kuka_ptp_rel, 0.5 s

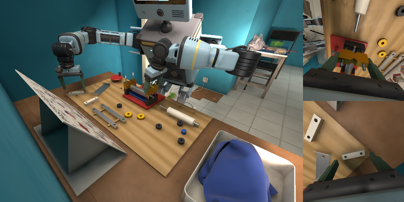R joints 139 52 -106 85 -82 86 -12, 588 -364 66, 0 0 -100, 69 -72 0, 95. L joints 135 37 -87 116 -75 80 -21, 441 78 121, -5 -25 -97, 98 -18 0, 80. Torso joints 267. Base. Camera 1002 401 470, -72 -42 -55, -51 86 2

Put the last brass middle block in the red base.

R: PTP_REL {A1 0.37, A2 0.05, A3 0.12, A4 0.05, A5 0.10, A6 0.32, A7 0.00}
L: PTP_REL {A1 -1.56, A2 0.15, A3 -1.94, A4 0.75, A5 -2.56, A6 -2.10, A7 0.08}
L: GRIP(64.2)
SET_torso({t1 -2.9})
